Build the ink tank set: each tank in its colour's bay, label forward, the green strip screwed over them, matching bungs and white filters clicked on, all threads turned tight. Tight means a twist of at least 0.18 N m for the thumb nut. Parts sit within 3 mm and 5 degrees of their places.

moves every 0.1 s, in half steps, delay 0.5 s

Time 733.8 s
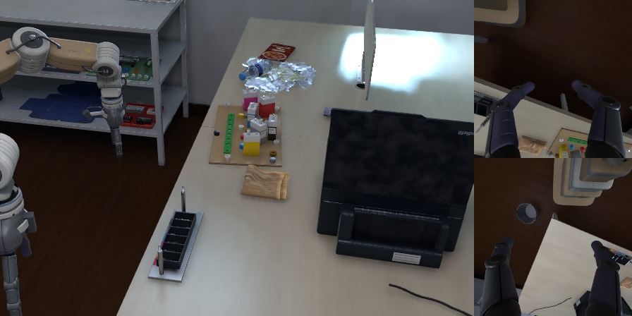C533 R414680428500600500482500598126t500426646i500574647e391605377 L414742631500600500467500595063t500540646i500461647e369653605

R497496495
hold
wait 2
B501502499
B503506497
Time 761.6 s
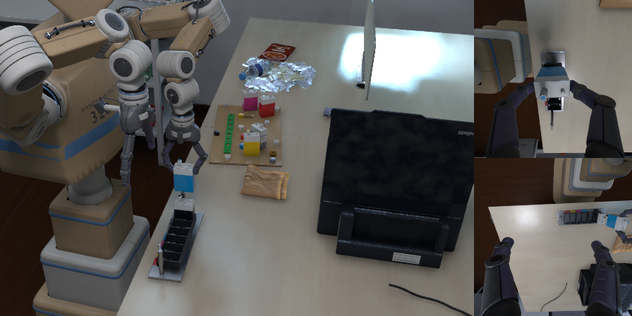C533 R450680519500600500525500597126t500426646i500574647e408605483 L469729585500600500599500485048t500531646i500467647e483637631

B504459498
B505456498
B504465498
B502479499
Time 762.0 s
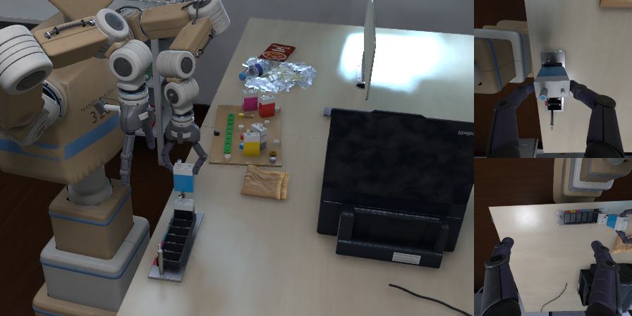C533 R450679519500600500525500597126t500426646i500574647e408605483 L468729584500600500599500485048t500531646i500467647e483637631

hold
hold
hold
hold
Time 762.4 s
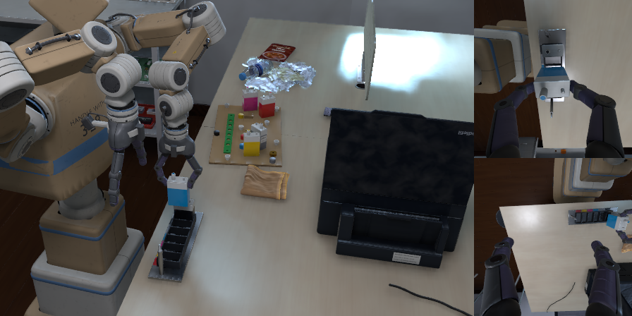C533 R447680500500600501526499597126t500426646i500574647e405605467 L466729566500600501599500485048t500531646i500467647e481637615

hold
R497498499
hold
hold
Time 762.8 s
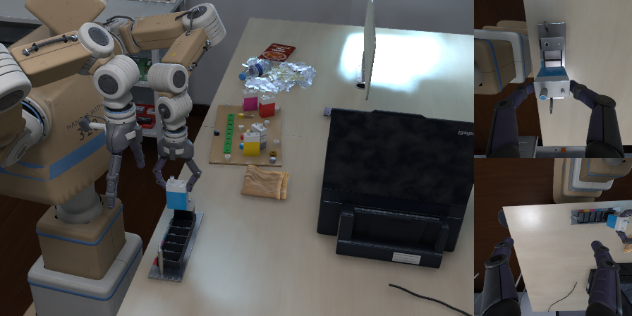C533 R447679500500600500526500597126t500426646i500574647e405605463 L466729565500600500599500485048t500531646i500467647e481637611

hold
hold
hold
hold
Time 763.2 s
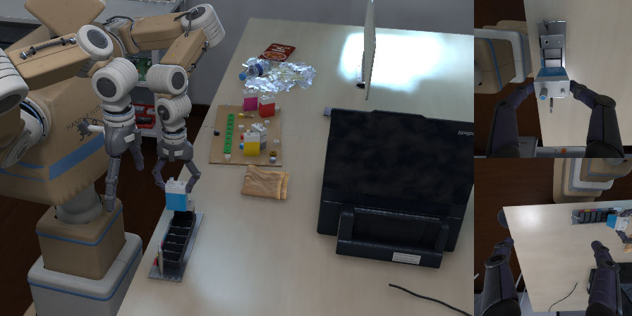C533 R447680498500600500526500597126t500426646i500574647e404605462 L465729564500600500599500484048t500531646i500467647e480637610

hold
L498516501500502500500
L500534500
L499542498498502501500
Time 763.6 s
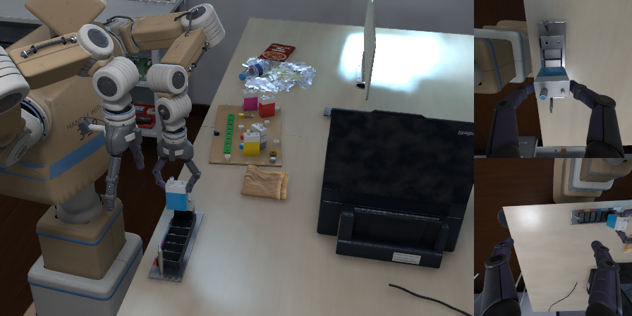C533 R447680498500600500526500597126t500426646i500574647e404605462 L465729564500600500599500485048t500531646i500467647e480637610

L500540500
L499540503
L498540504
L497540502
L499540503
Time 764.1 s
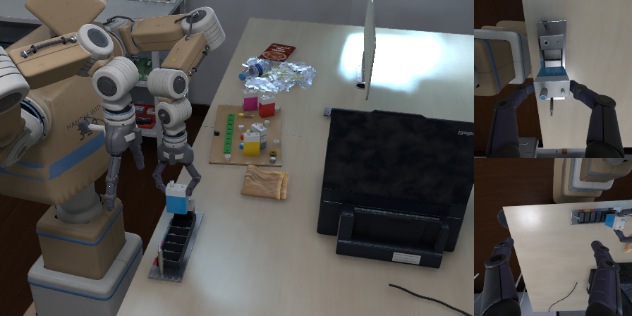C533 R447680498500600500526500597126t500426646i500574647e404605462 L465733564500600501599500484048t500531646i500467647e481639609

L499532503
L497524502
L498518501
L499516503
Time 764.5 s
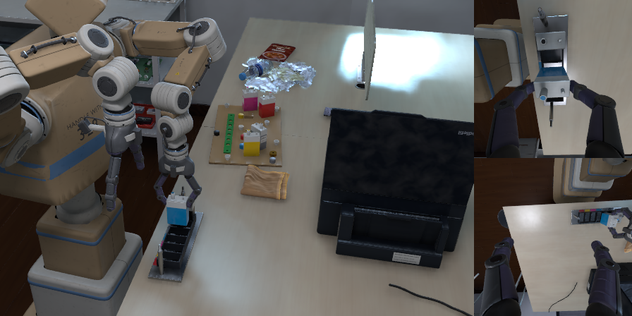C533 R447680498500600500526500597126t500426646i500574647e404605462 L465742563499600500599501483048t500531646i500467647e482646608

L499516503
L499516503
L498514501
L498510501
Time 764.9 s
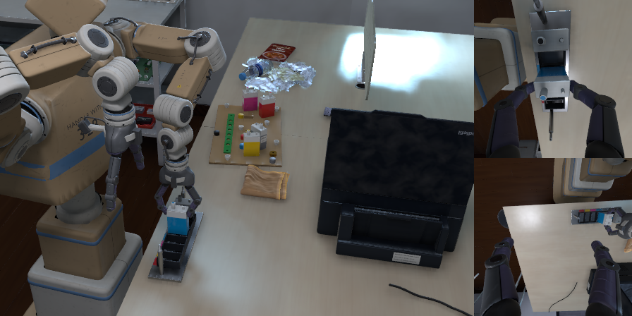C533 R447680498500600500526500597126t500426646i500574647e404605462 L465750563499600500599501483048t500531646i500467647e482652606

hold
L498498504
hold
hold
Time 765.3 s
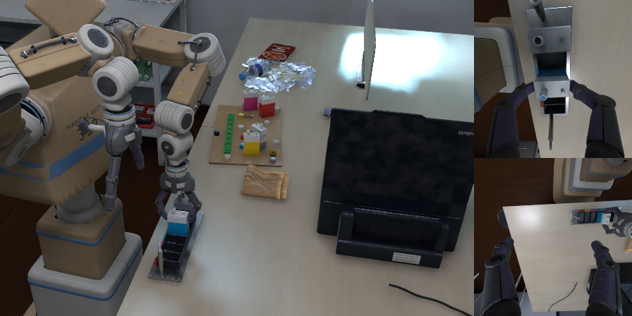C533 R447680498500600500526500597126t500426646i500574647e404605462 L466754564499600500599501483048t500531646i500467647e482655606

L498498501t500485496i500525493
L498498501500498500500t500495499i500509499
L499498503500496500500t500501500i500499500
L498492504500496500500t500503500i500497500
